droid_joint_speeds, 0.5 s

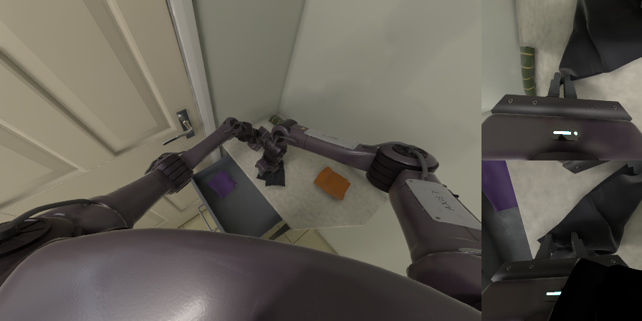R joints 69 18 -96 73 -66 -17 97, 510 -46 815, 8 7 -99, 71 -71 0, 37. L joints 47 4 -44 42 -42 -19 -57, 662 -54 831, 37 -56 -74, -53 53 -67, 7. Torso joints 790. Base. Head 9 57. Camera 126 10 1487, 53 8 -84, 15 -99 0

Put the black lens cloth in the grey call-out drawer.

[0.00, 0.02, 0.01, 0.02, 0.01, 0.00, 0.00, 0.76, 0.00, 0.00, 0.00, 0.00, 0.00, 0.00, 0.00, 0.96, 0.000, 0.000, 0.000, 0.000, 0.00, 0.00]
